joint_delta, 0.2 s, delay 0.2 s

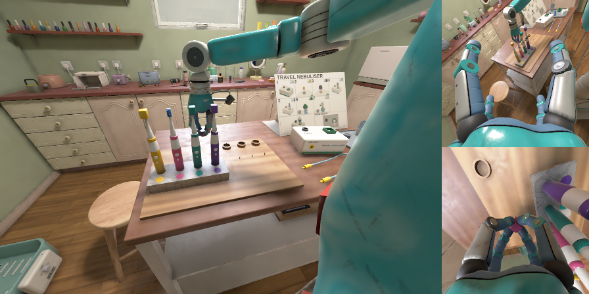R joints 51 62 -59 92 77 -81 -45, 474 -364 124, 0 0 -100, 14 99 1, 11, tips 0 -11 123, 12 0 123, 0 14 123, -12 0 123. L joints 33 50 -1 121 -73 75 -89, 398 173 420, 14 -91 -40, -86 -31 40, 126, tips 0 73 123, 73 0 123, 0 -73 123, -73 0 123. Torso joints 536. Base. Head -49 33. Camera 135 -67 350, 55 -63 -55, -75 -66 0

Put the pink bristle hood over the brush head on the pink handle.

R574532542562565395656489t500515491i479500487m500479488r519500488 B500500500 E501500
